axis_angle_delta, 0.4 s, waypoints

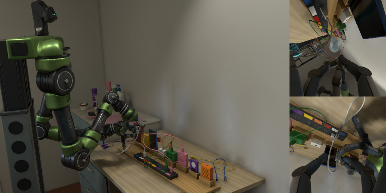R 452 21 186, 31 28 -91, -79 61 -8, 79, tips 0 -34 146, 12 104 128, -12 21 147. L 454 37 167, 58 -81 -10, 71 44 55, 47, tips 0 10 145, 12 -104 128, -12 -5 144. Base. Camera 161 -1550 748, 21 95 -23, 97 -23 -5

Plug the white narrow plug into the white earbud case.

right position: 0.1 0.1 0.0; rotation: 0.40 -0.15 -0.90 2.2; gripper: 7.9; thumb: 0.0 0.0 0.0; index: 0.0 0.0 0.0; middle: 0.0 0.1 0.0
left gripper: 3.3; thumb: 0.0 -1.3 -0.5; index: 0.0 0.0 0.0; middle: 0.0 1.8 -1.0
base: 0.0 0.0 0.0
